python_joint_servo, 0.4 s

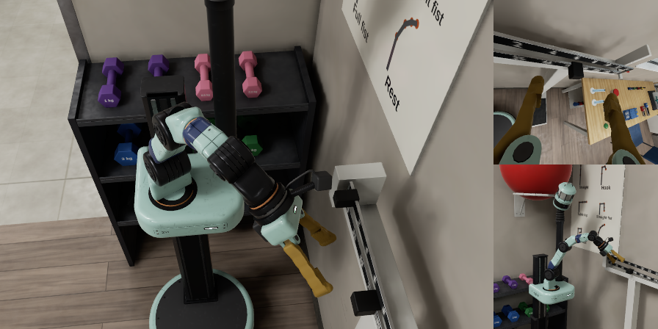R joints -28 18 55 21 64 127, 404 266 1370, 44 60 -67, 90 -30 32, 100. Torso joints 873. Camera 736 111 2033, -63 6 -77, 10 100 0
arm.servo_j([-0.492, 0.313, 0.958, 0.370, 1.114, 2.212])
arm.gripper.move(0.100)
torso.move(0.873)

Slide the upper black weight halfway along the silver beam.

arm.servo_j([-0.656, 0.269, 0.744, 0.280, 1.484, 2.401])
